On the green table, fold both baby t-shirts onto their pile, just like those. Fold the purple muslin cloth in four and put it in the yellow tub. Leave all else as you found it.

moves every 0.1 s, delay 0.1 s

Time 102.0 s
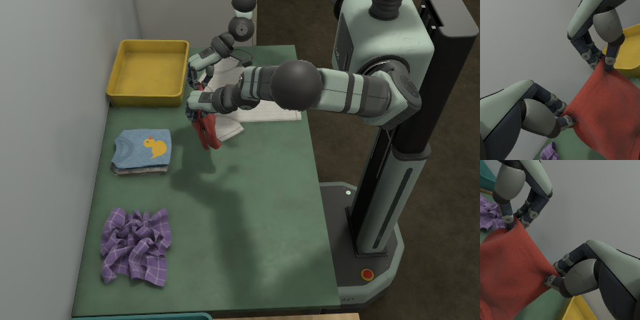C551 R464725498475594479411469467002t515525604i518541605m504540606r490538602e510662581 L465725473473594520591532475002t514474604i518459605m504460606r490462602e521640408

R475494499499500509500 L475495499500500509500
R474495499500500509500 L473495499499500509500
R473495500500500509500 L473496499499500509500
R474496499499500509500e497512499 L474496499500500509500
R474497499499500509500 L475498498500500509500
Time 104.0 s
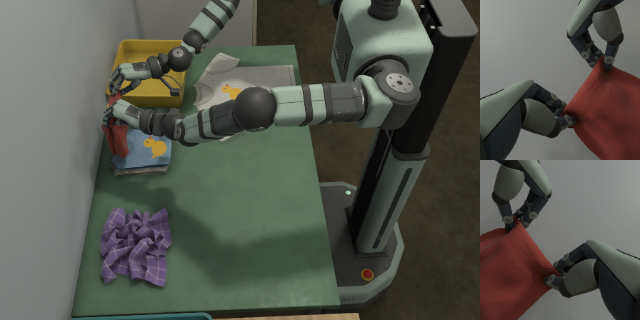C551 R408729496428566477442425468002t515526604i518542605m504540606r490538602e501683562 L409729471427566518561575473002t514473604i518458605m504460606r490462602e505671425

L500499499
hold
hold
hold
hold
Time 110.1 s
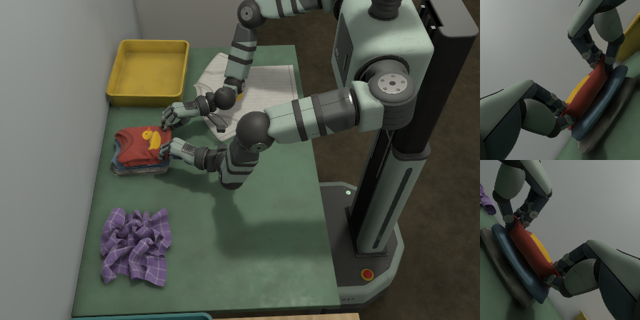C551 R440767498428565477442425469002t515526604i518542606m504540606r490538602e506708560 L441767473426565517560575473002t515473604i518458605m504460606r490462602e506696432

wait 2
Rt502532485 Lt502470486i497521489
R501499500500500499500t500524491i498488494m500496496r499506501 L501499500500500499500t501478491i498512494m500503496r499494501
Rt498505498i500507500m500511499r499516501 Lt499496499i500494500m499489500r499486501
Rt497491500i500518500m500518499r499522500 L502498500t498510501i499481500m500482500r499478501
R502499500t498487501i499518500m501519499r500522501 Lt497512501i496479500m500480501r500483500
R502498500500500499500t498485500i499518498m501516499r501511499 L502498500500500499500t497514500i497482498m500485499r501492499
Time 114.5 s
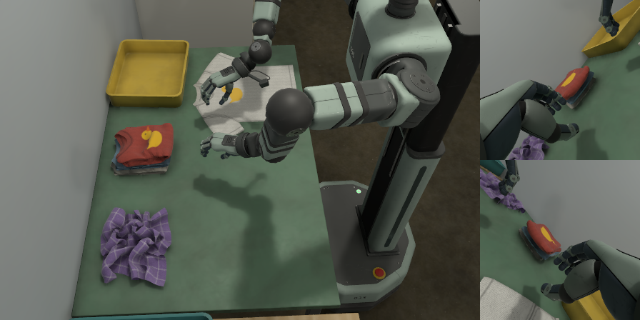C551 R480755515467592479413461468035t513515604i518563605m504563605r490563602e526678591 L482755465466592519589539474034t512484604i518437605m503437605r489437602e522660413

B480499500
hold
hold
hold
hold
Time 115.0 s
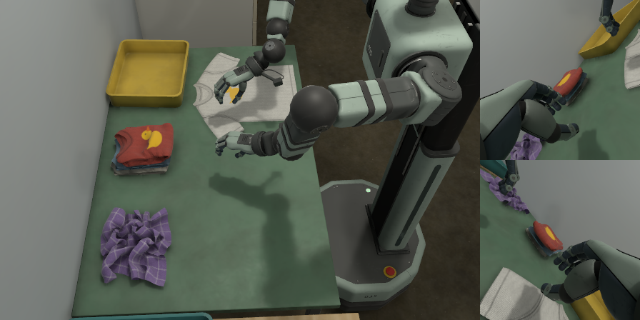C551 R486756516467592479413462468035t513515604i518563605m504563605r490563602e535678592 L488756466466592519589538474034t512484604i518437605m503437605r489437602e532660414

hold
hold
hold
hold
hold
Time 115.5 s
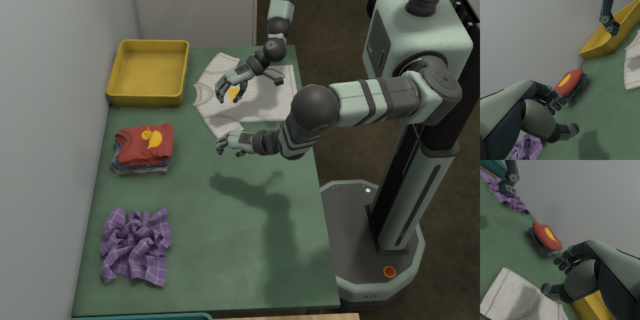C551 R487755516467592479413462468035t513515604i518563605m504563605r490563602e535678592 L489755466466592519589539474034t512484604i518437605m503437605r489437602e532660414

hold
R502499507501502500500t500502500i500497500m500498500r500498500 L502499503499498499500t500498500i500502500m500502500r500502500
R501499516501504499500t500503500i500498500m500499500 L501499506499497498500t501497500m500501500
R500499526502505497500t501510499i500494499m500497500r500498500 L500499511498495497500t501489498i500506499m500503499r500502500
R499500534503507496500t500502500i500499500m500499500 L499500514497493496500t500498500i500501500m500502500
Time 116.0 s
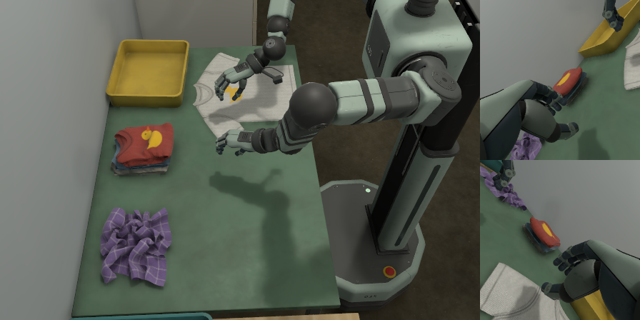C551 R487755522468593482411464472029t513519604i518560605m504561605r490561602e538677595 L489755468468593516591535477029t513481604i518440605m503439605r489439602e531659416

R497499541504509495500t500504500i500497500m500498500 L498501517497491496500t500495499i500503500m500502500
R497500545504509495500t499497500i500502500m499500500 L498502518496490495500t500504501i500498501m500500501
R497500546503509495500t500498500e521493518 L497502518496490495500i500499500
R496500546503510494500i500502500e520494516 L497502518497490494500
R496500545503509494500e519495514 L497503518497491494500
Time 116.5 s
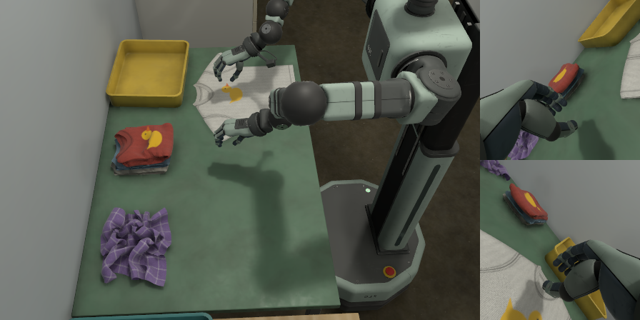C551 R485756543474596491405473483028t513520604i518560605m503560605r490561602e546673603 L488756477473596507596527490028t513481604i518440605m503440605r489439602e528664422

R496501543503508494500m501500500e516496511 L497504518497491494500
R496501541502508494500e512497508 L496505518498492494500
R496501540502508494500e511499507 L496505518499492495500
R496501539502507494500e510499506 L496506518499493495500
R495502539501507495500 L496507519499493494500
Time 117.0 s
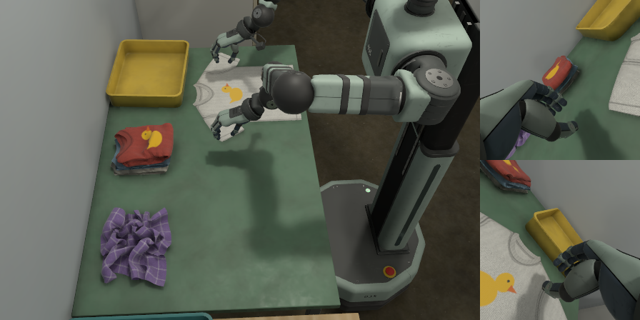C551 R483757567484599499401484497028t513519604i518560605m504560605r490561602e555671610 L485759487484599500599516504029t513481604i518440605m503440605r489439602e525671437

R495504538500507495500 L496508519500494494500
R495508536500506495500 L496510519501494495500
R494515535500506495500 L495514519501494495500
R494523533500505495500 L494519518501495495500
R494526529500504495500 L494520517501496496500
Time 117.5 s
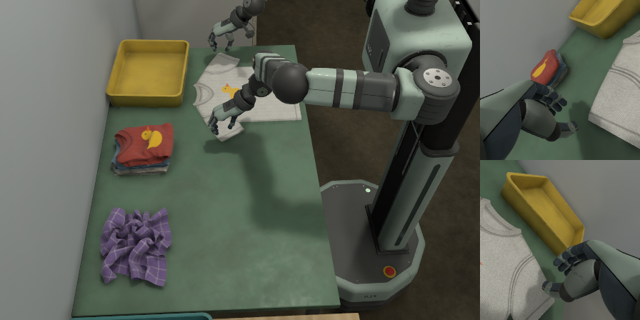C551 R480762587494600500401494508028t513519604i518560605m504560605r490561602e558671611 L483765498494600499599506516029t513481604i518440605m503440605r489439602e525678451

R494526525500504496500 L495519515500496496500
R496520518500503497500 L497514511
R498513512500502498500 L499509507501498499500
R500505505 L500504503
R501501500 L501501500
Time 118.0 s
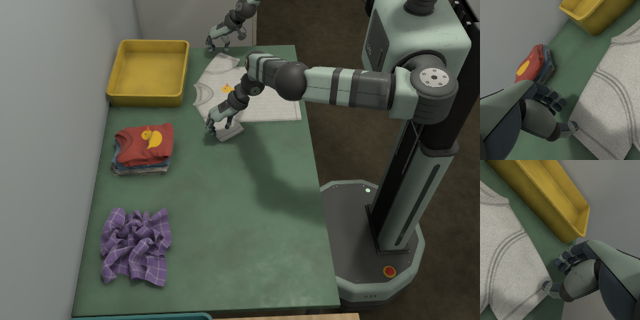C551 R477774598500600500401500514028t513519604i518560605m504560605r490561602e552675608 L480774505500600500598500521029t513481604i518440605m503440605r489439602e528685461

R501499499
hold
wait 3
R500498499 L500499498
hold
hold
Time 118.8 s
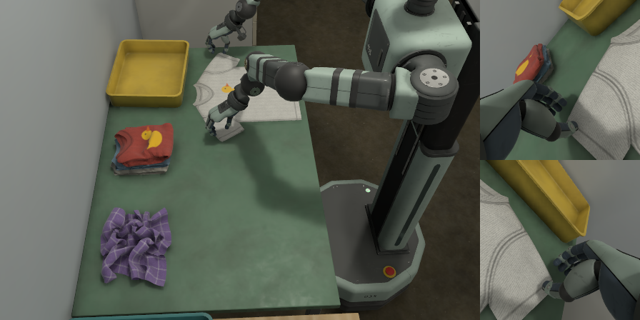C551 R477774598500600500401500514028t513519604i518560605m504560605r490561602e552675608 L480774505499600500598501521029t513481604i518440605m503440605r489439602e528686461

hold
R502501499 L502501499
R502503499 L502503499
R502506499 L503506500
R503508499 L503508500
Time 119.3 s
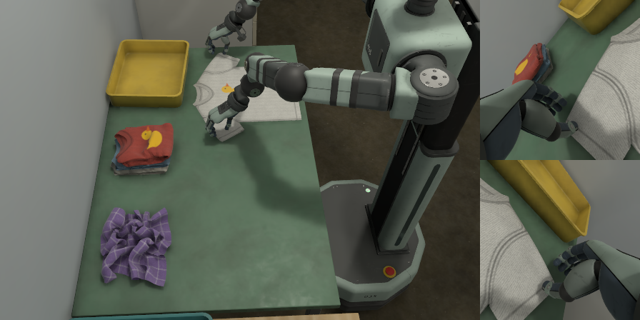C551 R477775597500600500401500514028t513519604i518560605m504560605r490561602e551676607 L480775505499600500598501521029t513481604i518440605m503440605r489439602e528687461

R503510499 L503510499
R502509499 L503510499
R502507499 L503507499
R502504499 L502504499
L502502499
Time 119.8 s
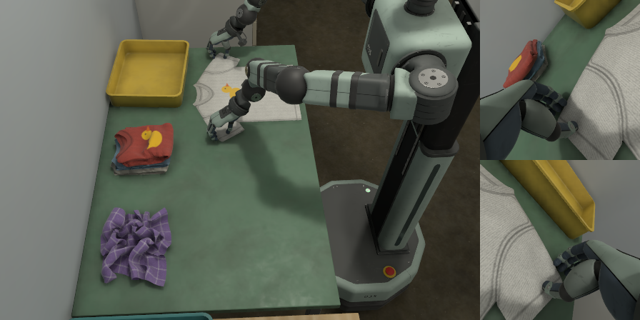C551 R478780597500600500401500514028t513519604i518560605m504560605r490561602e550678606 L481779505499600500598501521029t513481604i518440605m503440605r489439602e529690462

R502501499t500499501
hold
Lt499501500
Rt500500501i500499500m500499500r500498500 Lt499499500i500501500m500502500r500502500
Rt500504500i500496500m500495500r500495500 Lt500496500i500504500m500506500r500505500
Rt500505500 Lr500505500
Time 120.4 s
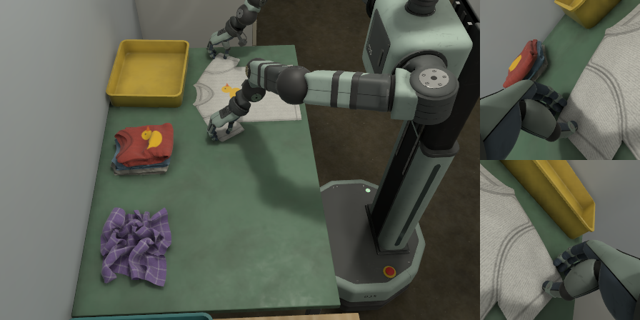C551 R478780597500600500401500514027t512520605i518559605m504559605r490559602e549678606 L481780505499600500598501521026t513480604i518441605m503442606r489441602e529690463

Rt500506500i500496500m500495500r500495500 Lt500496500i500504500m500506499r500505500
Ri500495500m500495500r500495500 Lt500496500i500504500m500506500r500505500
Rt500505500m500495500r500495500 Lt500496500i500504500m500505500r500505500
Rt500506499i500495500m500495500r500495500 Lt500496500i500504500m500505500r500505500
Rt500507499i500495500m500495500r500495500 Lt500495500i500505500m500505500r500505500
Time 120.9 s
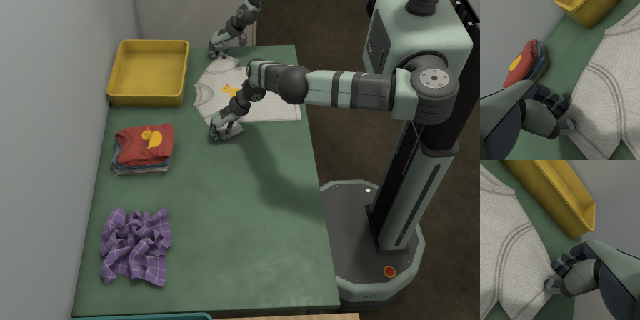C551 R478780597500600500401500514014t512525605i518553605m504551605r490551602e549678606 L481779505499600500598501521015t513477605i518447605m503450605r489449602e529690463

Ri500495500m500495500r500495500 Lt500495500m500505500r500505500
Rt501505500i500495500m500495500r500495500 Lt500495500i500505500m500505500r500505500
Rt501504500i500495500m500495500r500495500 Lt500494500i500505500m500506500r500506500
Rt500505500i500495500m500495500r500495500 Lt500494500i500505500m500506500r500506500
Rt500506500i500494500m500495500r500495500 Lt500494500i500505500m500506500r500506500
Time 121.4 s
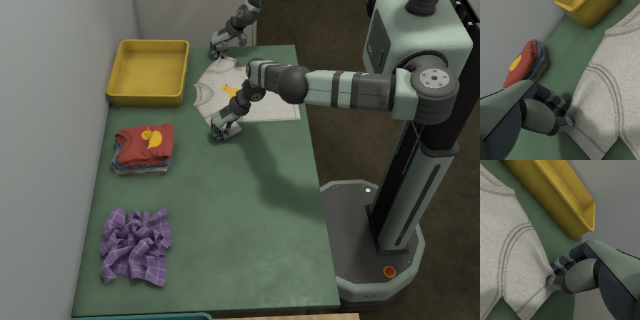C551 R478780597500600500401500514003t512530605i518546606m504545606r490545602e549679606 L481779505499600500598501521005t513472605i518453605m503457606r489456603e529690463

Rt500505500i500494499m500494500r500495500 Lt500493499i500505499r500505500
Rt500502499i500494498m500494499r500495500 Lt500497499i500506499m500504499
Rt501511497m500495498 Li500506499
Rt503524491i498488495m500492495
Rt504535483i498483492m501489493 Lt501483495i499505498m501506497
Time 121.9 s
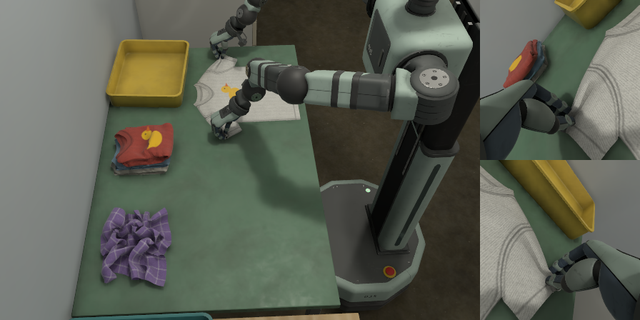C551 R478780597500600500401500514000t512530606i517542605m503542607r490538602e549678606 L481779505499600500598501521001t513473605i518459605m503460607r489461603e529690463

Rt505537480i498480490 Lt503471489i498511495m501509495
Rm502489493 Lt504463481i497516491m502512492
hold
hold
Lm501512493
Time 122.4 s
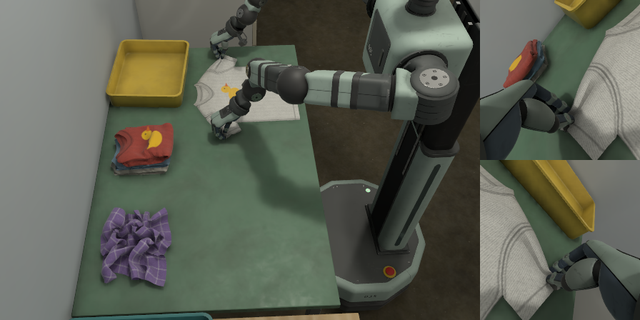C551 R478780597500600500401500514000t513531605i518542606m504542606r490538602e549679606 L481779505499600500598501521000t513470605i518458605m503460606r489462603e529690463

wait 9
R502497499 L502497499
R502491499500499500500 L502492499500501499500
R503483499 L502484499500502500500e497492494
R504475499500498501500t505535481e513492509 L503476499500502500500
R505469499 L504470499500502500500
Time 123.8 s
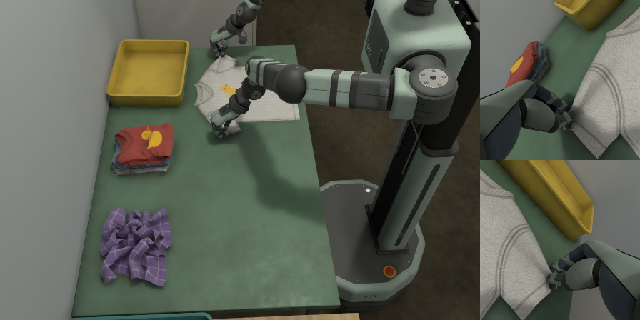C551 R478775597500600500401500513000t513532605i518542606m504542606r490538602e553675609 L482775505500600500598500519000t514469605i518458605m503462605r489462603e528686460

R504466499500498500500 L503467498500502500500
R502466498500497501500 L502467498500503501500
R501466497501497502500 L501467496499503502500
R501466496501498502500 L502466495499502503500
R502465494500498503500 L502466494500502503500
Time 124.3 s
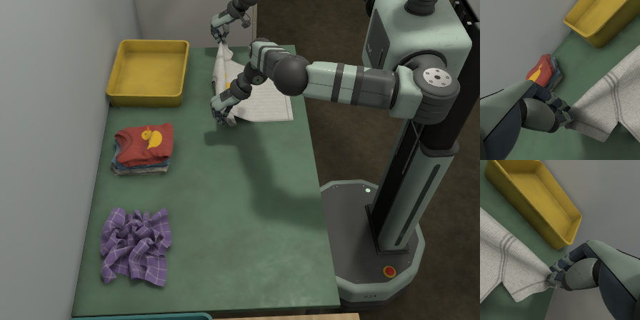C551 R479760597498600500400498508000t513532605i518542606m504542606r490538602e561671613 L482760504498600500599502515000t514469605i519457605m503462605r489462603e526676456

R503466493500498504500 L502466493500502504500
R503466493501498504500 L502466492499502504500e503472494
R502467492501497504500 L502467492499502504500e506466497
R502468492500498504500 L503468491499502504500e507468495
R501468490500498504500 L502468489500502504500t503467482e508469491
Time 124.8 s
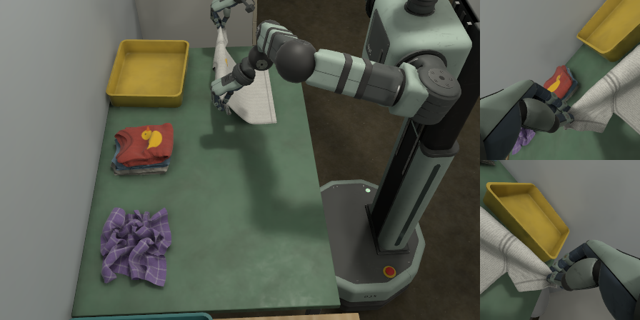C551 R479742594491600501400491504000t513533605i518543606m504542606r490538602e569668616 L482742501491600499599509512000t514469605i519457605m503462605r489462603e527661452

R500467488500498503500 L500467487500503503500e509469490
R499466485500497503500 L498467485500503503500e510471486
R497465483500497503500 L497466483500502503500e509477481
R496466481500497503500 L496467480500502503500
R495468480500498503500 L495468479499503503500
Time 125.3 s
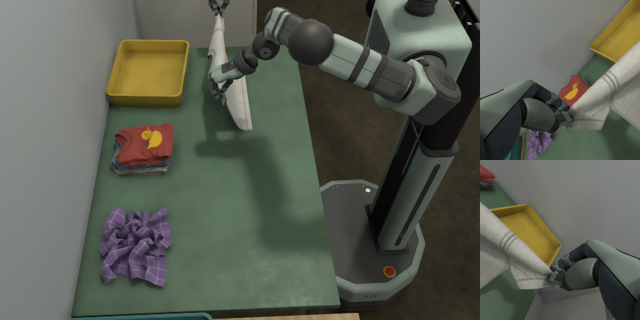C551 R478725587485599500401485500000t513533605i518543606m504542606r490538602e572666616 L481725494485599499599515507000t514468605i519457606m503462605r489462603e532646445

R495473479500498503500 L495473478499502503500
R494477478500498503500 L494478477500502503500
R493484477500499503500 L494485477500501503500
R493490476500499503500 L493490476500500503500
R493494476500500503500 L493495475500500503500
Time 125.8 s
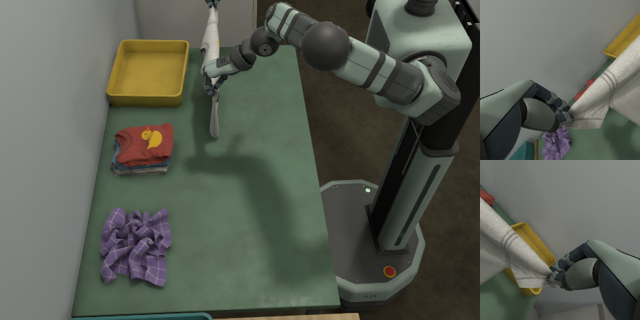C551 R474711575479598499402479497000t513533605i518543606m504542606r490538602e566656612 L477711482479598499598521504000t514468605i519457606m503462605r489462603e537638430

R492496475500500503500 L492496474500500503500
R491496473500500503500 L491496473
R491496472500500503500 L490497471500500502500
R490496471 L490497470500500503500e504508473
R489497470500500502500e476491480 L490497469500500503500
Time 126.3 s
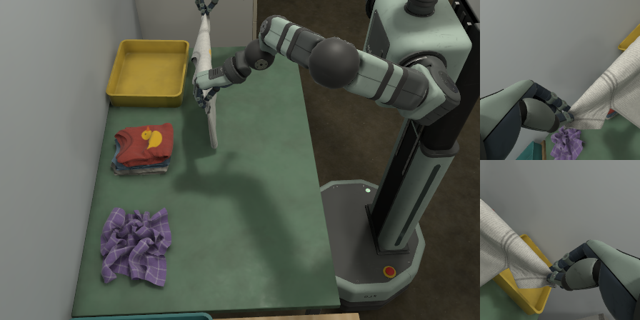C551 R469710563475597499403475497000t513533605i518543606m504542606r490538602e559651606 L472710469476597499597525504000t514468605i519457606m503462605r489462603e540638420

R488497468500500503500e476493479 L488498468500500502500
R488498468500500503500e476493476 L487498467500500502500
R487497467500500502500e476492473 L487498467500500502500
R487498466500500502500 L487498466500500502500
R488498468500500502500 L488498468500500502500
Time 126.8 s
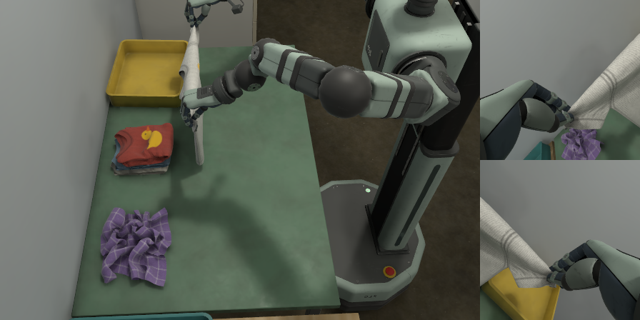C551 R462709546471596499404471497000t513533605i518543606m504542606r490538602e547646594 L465709453472596499596528504000t514468605i519457606m503462605r489462603e544643406

R489498472500500502500 L489499471500500502500
R492498479 L492498478
R495499486 L495499486500500501500
R498499493 L498498494
L500499498
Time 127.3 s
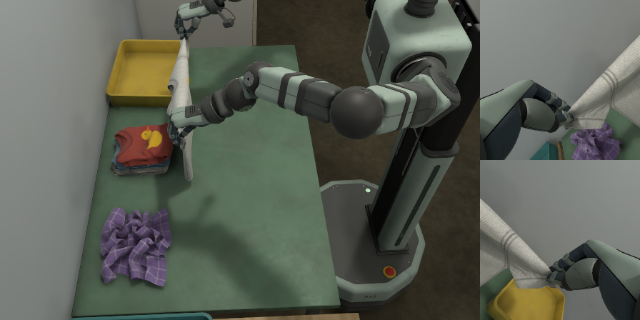C551 R456709532469595499405469497000t513533605i518543606m504542606r490538602e538644582 L459709439469595499595531504000t514468605i519457606m503462605r489462603e548646397

hold
hold
hold
hold
L502500501
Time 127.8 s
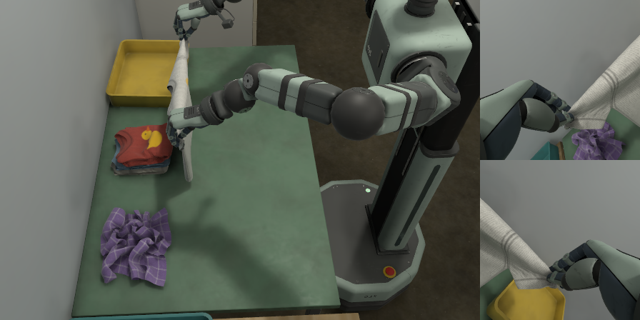C551 R456709532469595499405469497000t513533605i518543606m504542606r490538602e538644582 L459709438469595499595531504000t514468605i519457606m503462605r489462603e548646397

R501500502 L502500502
hold
hold
R502499500
hold
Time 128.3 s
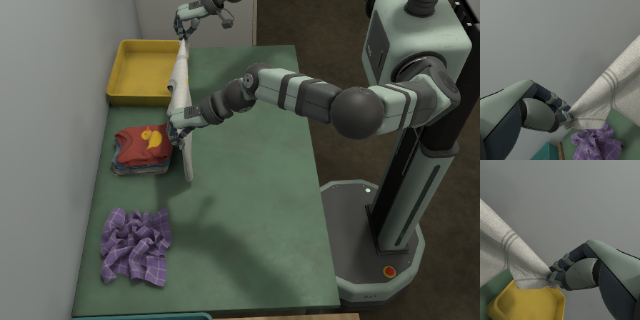C551 R456709533469595499405469497000t513533605i518543606m504542606r490538602e538644582 L459709439469595499595531504000t514468605i519457606m503462605r489462603e547646398

hold
hold
R501499500
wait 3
R503503500 L503503500
R505508500 L506508500
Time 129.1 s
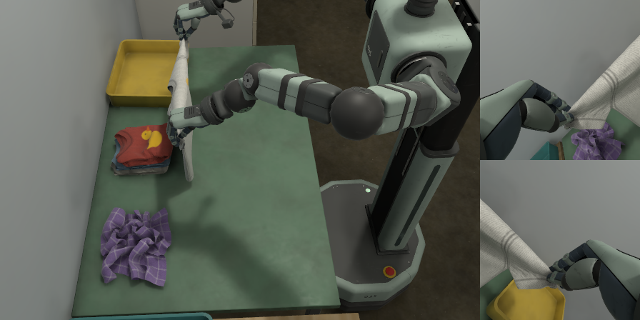C551 R456709532469595499405469497000t513533605i518543606m504542606r490538602e538644582 L459709439469595499595531504000t514468605i519457606m503462605r489462603e547646397

R509514501 L509513500
R512517501 L512516501
R518518501 L517518501
R523517501 L523517501
R526516501 L526517501
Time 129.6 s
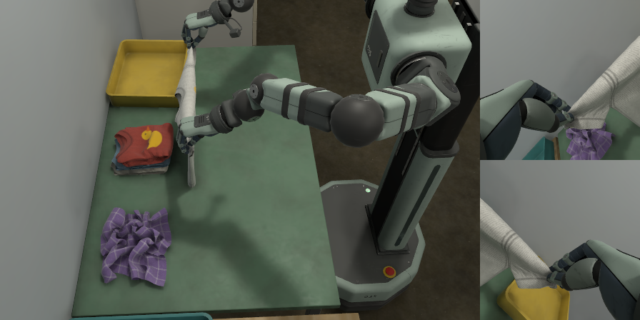C551 R462717533469595499405469497000t513533605i518543606m504542606r490538602e538646584 L465717439469595499595531504000t514468605i519457606m503462605r489462603e548648396

R526517501e500509507 L527517501
R525518501 L526518501
R524519501 L524519501e501511493
R523520501 L523520501500500499500
R523521500501500499500 L523520501
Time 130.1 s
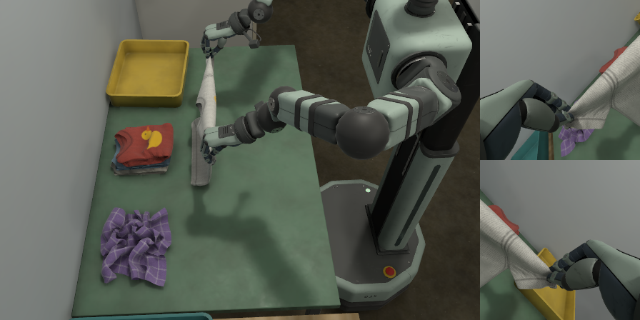C551 R476728533469595499405469497000t513533605i518543606m504542606r490538602e538650588 L480728440469595499595531504000t514468605i519457606m503462605r489462603e550653391

R523520500 L523520501500500499500
R523520501500500499500 L523520500500500499500
R523520501 L523520500500500498500
R522520501500500498500 L522520501
R522521500 L522521501
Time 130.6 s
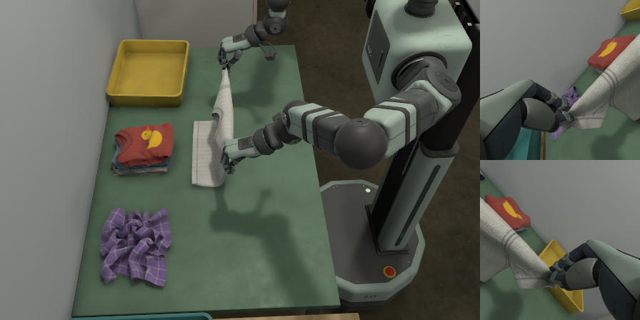C551 R487738534471596499404471497000t513533605i518543606m504542606r490538602e536654587 L490738440471596499596529504000t514468605i519457606m503462605r489462603e550657389

R522521500e494515499 L522521501500500499500
R523521501500500499500e494517500 L523521501e500517495
R523521501 L522520501500501499500
R523521500500500499500 L523521501500500499500
R522520500 L522520501500500499500
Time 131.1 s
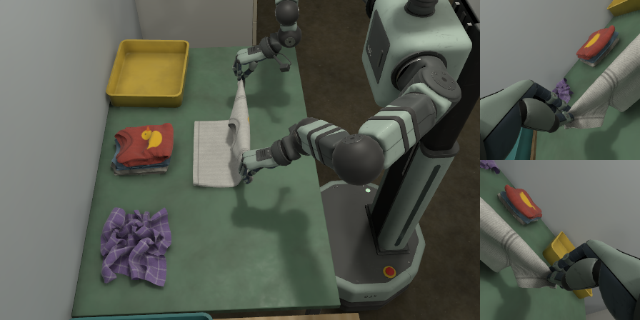C551 R500750534473596499404473497000t513533605i518543606m504542606r490538602e532663585 L503751440473596499596527504000t514468605i519457606m503462605r489462603e550666386

R520519501 L520519502
R518517501500500499500 L518518502500501499500
R517516500e496508498 L517517503e478493523
R515514500e497517499 L515514502501500500500e465487542
R514513500501500499500e497519498 L514513501501500500500e458490561
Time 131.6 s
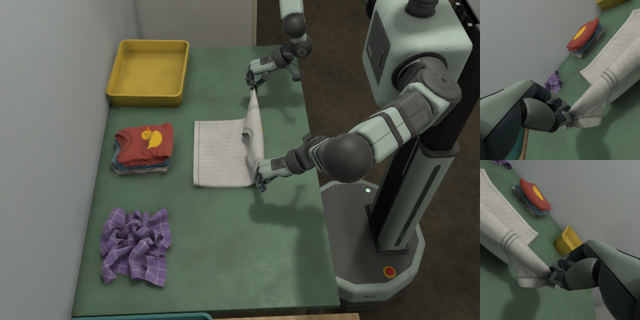C551 R508759534474597499403474497000t513533605i518543606m504542606r490538602e530669583 L512760441475597499597525503000t514468605i519457606m503462605r489462603e545667390

R514512500e496514496 L514513499e457500578
R513512500e497510494 L513512499500499500500e463512591
R513511500e497510494 L513511500501499500500e476519596
R513511500500500499500e496508493 L513511500e488523589
R515513500e495511490 L515513501500500500500e499525574
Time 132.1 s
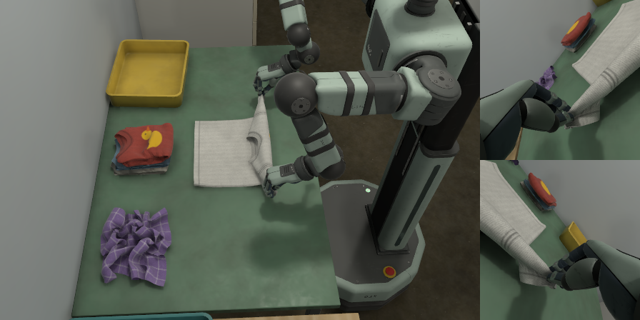C551 R514766535476597499403476497000t513533605i518543606m504542606r490538602e529677582 L518766441476597499597524504000t514468605i519457606m503462605r489462603e526668432

R517517500500500499500e494516488 L519517501500500499500e505526554
R519519499500500498500e495518487 L521519500e505524531
R518518499 L520518499500500498500e503520510
R516515499500500499500 L517515499e500515500
R512511499 L513511499e499509496
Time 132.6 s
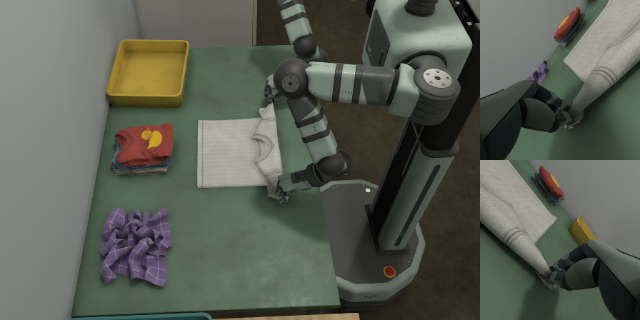C551 R523775535478598499402478497000t513533605i518543606m504542606r490538602e526685577 L526775442478598499598522504000t514468605i519457606m503462605r489462603e527681459

R507506499500500499500 L509506499
R504502500 L504502499
L502501499500500499500
L501500499
hold
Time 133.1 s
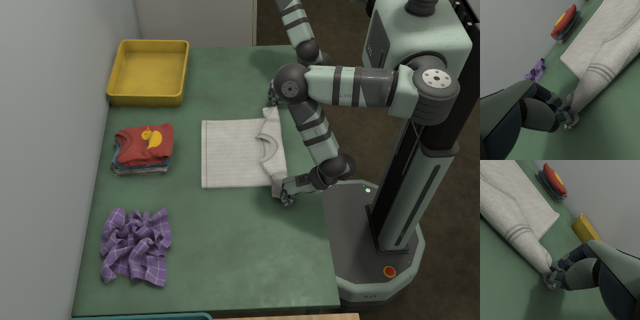C551 R526778535479598499402479497000t513533605i518543606m504542606r490538602e526689575 L529778442479598499598521504000t514468605i519457606m503462605r489462603e527684458

hold
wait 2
R501500498
L501500498
hold
hold
